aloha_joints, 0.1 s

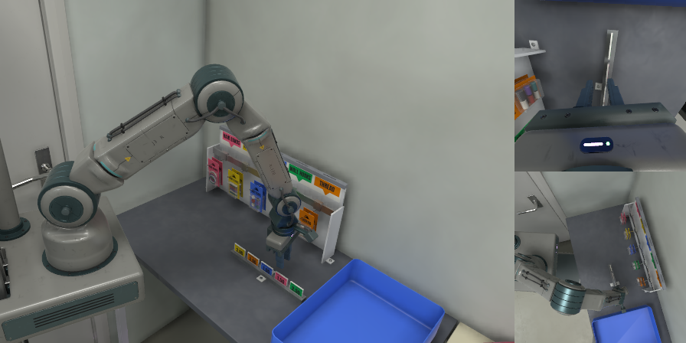R joints 19 48 7 106 -4 19 52, 572 -113 91, 14 3 -99, -88 -45 -14, 26. Torso joints 609. Base. Camera -15 -847 906, 47 73 -50, 86 -50 8
[0.338, 0.830, 0.121, 1.853, -0.064, 0.334, 0.900, 0.24, 0.609, 0.000, 0.000, 0.000]

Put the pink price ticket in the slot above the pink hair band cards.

[0.276, 0.890, 0.049, 1.763, -0.063, 0.477, 1.055, 0.24, 0.609, 0.000, 0.000, 0.000]
